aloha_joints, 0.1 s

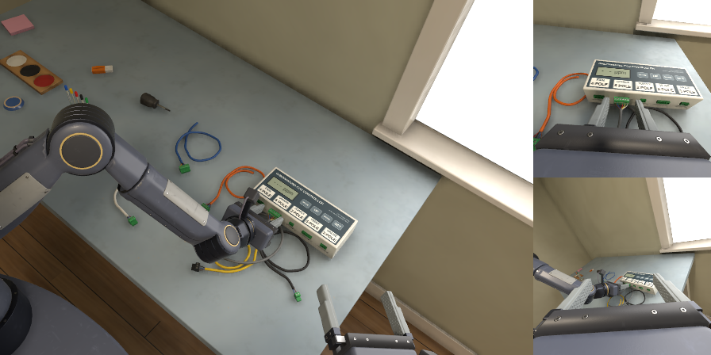R joints 48 11 -13 104 70 89 66, 404 -408 299, 74 65 -15, 59 -74 -32, 110. L joints -34 71 9 84 64 -50 124, 588 -151 63, 83 -6 -56, -7 -100 0, 45. Torso joints 497. Camera 53 -392 969, 55 27 -79, 55 -83 9
[-0.602, 1.246, 0.163, 1.463, 1.118, -0.865, 2.169, 0.41, 0.839, 0.200, -0.231, 1.811, 1.217, 1.556, 1.153, 1.00, 0.497]

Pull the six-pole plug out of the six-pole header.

[-0.586, 1.289, 0.153, 1.416, 1.096, -0.847, 2.171, 0.41, 0.839, 0.200, -0.231, 1.811, 1.217, 1.556, 1.153, 1.00, 0.497]
